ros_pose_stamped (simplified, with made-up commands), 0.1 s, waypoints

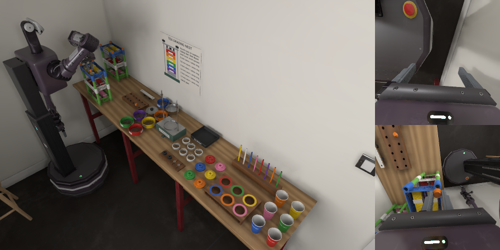R 329 -111 1122, 0 0 -100, -98 20 0, 20. L 74 293 393, 0 0 -100, 0 100 0, 110. Base. Camera -569 -1814 2101, 58 48 -66, 63 -78 0
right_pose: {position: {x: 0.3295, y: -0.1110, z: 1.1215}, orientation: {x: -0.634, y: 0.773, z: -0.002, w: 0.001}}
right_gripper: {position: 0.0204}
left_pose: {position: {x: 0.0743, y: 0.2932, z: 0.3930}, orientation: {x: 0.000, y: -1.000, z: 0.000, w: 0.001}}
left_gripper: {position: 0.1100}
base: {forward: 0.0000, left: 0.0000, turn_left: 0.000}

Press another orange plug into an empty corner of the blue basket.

right_pose: {position: {x: 0.3296, y: -0.1108, z: 1.1219}, orientation: {x: -0.634, y: 0.773, z: -0.002, w: 0.002}}
right_gripper: {position: 0.0004}
left_pose: {position: {x: 0.0743, y: 0.2937, z: 0.3926}, orientation: {x: 0.000, y: -1.000, z: 0.000, w: 0.000}}
